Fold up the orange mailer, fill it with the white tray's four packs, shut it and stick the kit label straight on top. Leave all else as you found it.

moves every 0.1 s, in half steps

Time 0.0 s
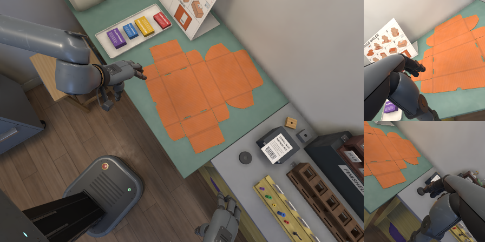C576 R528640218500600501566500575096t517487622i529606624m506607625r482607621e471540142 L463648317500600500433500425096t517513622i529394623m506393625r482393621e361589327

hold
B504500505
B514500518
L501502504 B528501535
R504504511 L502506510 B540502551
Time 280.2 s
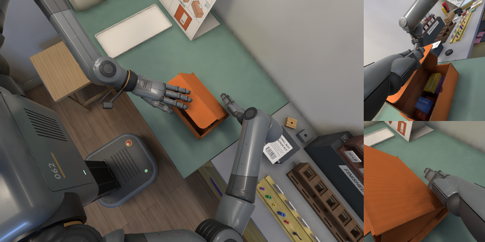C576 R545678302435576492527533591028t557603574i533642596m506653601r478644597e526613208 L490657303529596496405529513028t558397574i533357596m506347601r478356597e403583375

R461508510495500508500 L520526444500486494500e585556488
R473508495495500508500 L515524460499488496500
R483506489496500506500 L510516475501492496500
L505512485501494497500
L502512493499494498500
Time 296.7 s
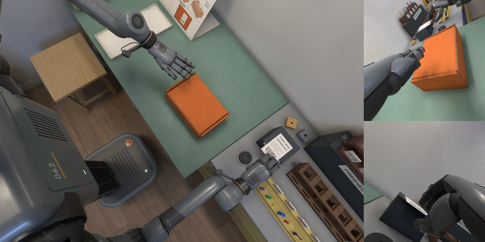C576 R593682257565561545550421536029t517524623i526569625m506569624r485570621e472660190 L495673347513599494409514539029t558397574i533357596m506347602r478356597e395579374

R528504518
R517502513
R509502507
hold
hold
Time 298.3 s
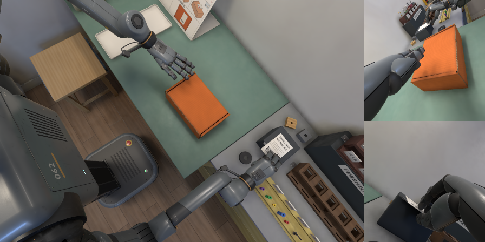C576 R598683260565561545550421536007t517535623i525559624m506559625r487555621e476659193 L495672347513599494409514539029t558397574i533357596m506347602r478356597e395579374

Rt500504500i500501500m500500499
Rt500505500r500499499
Rt501505498i500498499m500497499
Rt501506497i500497499r500498499
Rt501508497i500495499m500495499r500497499
Rt501508497
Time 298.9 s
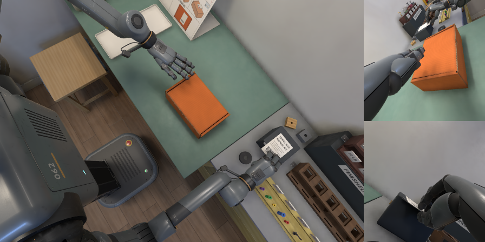C576 R598683260565561545550421536003t517539623i524557624m506558624r487554621e476659193 L495672347513599494409514539029t558397574i533357596m506347602r478356597e395579374

R502502499t501509497
Rt501510497i500496499m500495498r500497499
Rt501511496
Ri500495498m500494498
Rt502512496i500494498e496504512
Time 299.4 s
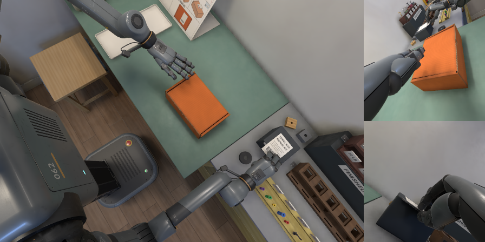C576 R598682260565561545550421536001t517540623i524557624m506558625r487554621e476659193 L494672347513599494409514539029t558397574i533357596m506347602r478356597e395579374

Rt502513496r500496498
Re496506518
hold
Re495504521
Re492506526
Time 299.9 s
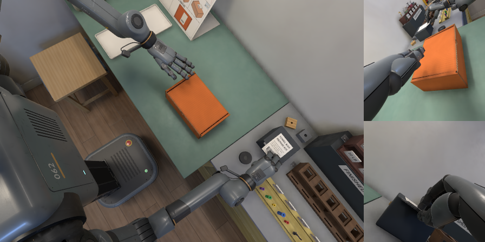C576 R598682260565561545550421536000t517541623i524557624m506558625r487554621e475660197 L494672347513599494409514539029t558397574i533357596m506347602r478356597e395579374

Re494506525
R501502502
R501494502t502511496m500493497r500497499
R503480501t502512496i499493498m500492497
R503460501
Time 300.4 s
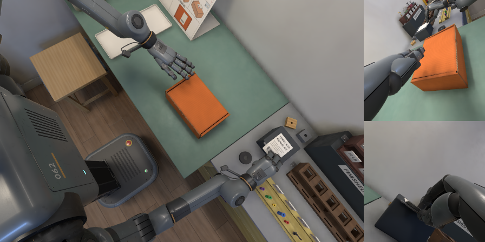C576 R598680260565561545550421536000t517542622i524556624m506556625r487554621e475661199 L495673347513599494409514539029t558397574i533357596m506347602r478356597e395579374

R497440499
R491424493t501510496i499492497
R481420488
R466422483
R453432487
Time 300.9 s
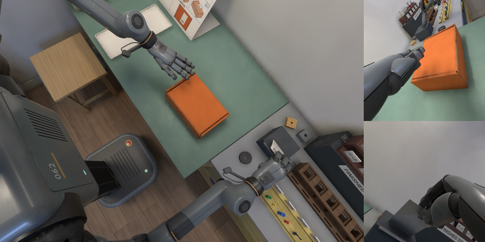C576 R594661257565562545551421535000t517544622i524556624m506555625r487551620e476657183 L495672347513599494409514539029t558397574i533357596m506347602r478356597e395579374

R441448507503500501500
R432466529504500501500e466502483
R426482554504500501500e460516512
R425492570504502501500e456524537
R425496574504502501500
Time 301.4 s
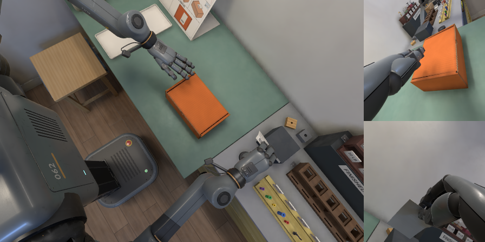C576 R575652268565561546552421532000t517544622i524556624m506555625r487551620e466658181 L495672347513599494409514539029t558397574i533357596m506347602r478356597e395579374

R425496574
R424496572504500501500e449522553
R422496573504500501500e456514544
R425496574504502501500e476506528 L503500501500502500500
R425498574t501508497i499491496m500494497r500499500e494502513 L507502502502506499500
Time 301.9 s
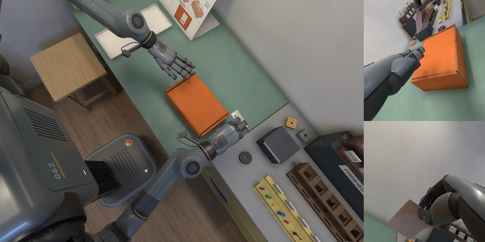C576 R554651288565559547552420528000t517544622i524556624m506555625r487551620e454663193 L495672347513599494409514539029t558397574i533357596m506347602r478356597e396579374

R423502570503500501500e510502505 L510504503503512501500
R423508568503500501500e514502503 L512504504501514502500
R424516561503500501500e513500506 L515506505501514502500
R427524552502498499500e500500506 L513506506501516502500
R440536534503498497500e494500500 L513506506501516502500
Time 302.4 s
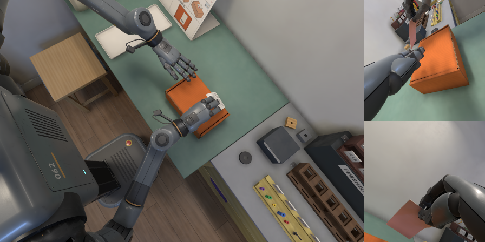C576 R533654306566558548553419526000t517543622i524555624m506555624r487550620e456663196 L498674349511599494415512551029t558397574i533357596m506347602r478356597e401581374

R454546514504498494500e502498487 L515506505501516502500
R469554496506500494500e518494472 L515504505503516503500
R476556487507500491500e526492467 L517504505503516503500
R481552483509498488500e528492471 L515506505501514502500
R481546483509498488500 L510506505501512502500
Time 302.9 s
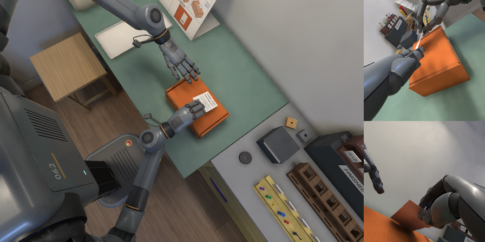C576 R524667306570549551545413521000t517543622i524555624m506555624r487550620e460662189 L502676350508600494423510563029t558397574i533357596m506347602r478356597e408582374

R483542487509498490500 L506504504501508502500
R488536490507500491500 L505500502500506500500
R493524492504500494500 L503500501
R496514495503500497500
hold
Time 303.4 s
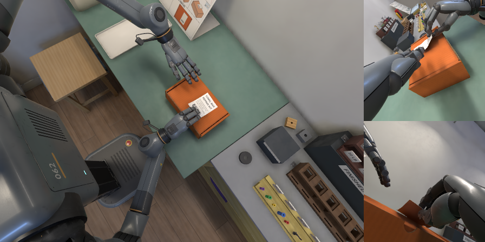C576 R521675304574541554539409516000t517543622i524555624m506555624r487550620e464661187 L503676351507600494427509567029t558397574i533357596m506347602r478356597e410583373

hold
R500500500
hold
hold
R500500500500498500500
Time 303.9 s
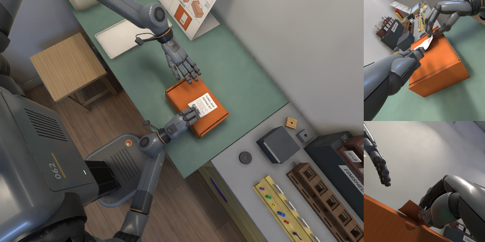C576 R521675304574541554539409516000t517543622i524555624m506555624r487550620e464661187 L503676351507600494426509567029t558397574i533357596m506347602r478356597e410583373

hold
R497500499500496500500
R497500499500494500500
R497500499500492500500
R500500500500494500500
